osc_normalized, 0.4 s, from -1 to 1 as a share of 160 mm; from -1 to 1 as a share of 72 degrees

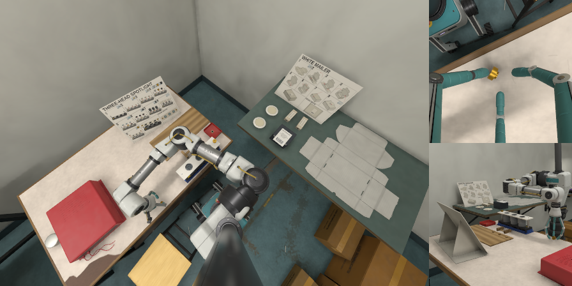R 355 224 25, 0 -1 -100, 80 60 0, 44, tips 0 -29 199, 24 14 199, -25 14 199. Base. Camera 132 -41 987, 25 -25 -93, -70 -71 0

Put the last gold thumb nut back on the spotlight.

[0.045, 0.035, 0.002, 0.000, 0.000, 0.000, 0.49, 0.000, 0.000, 0.000, 0.000, 0.000, 0.000, 0.000, 0.000, 0.000, 0.000, 0.000, 0.000]
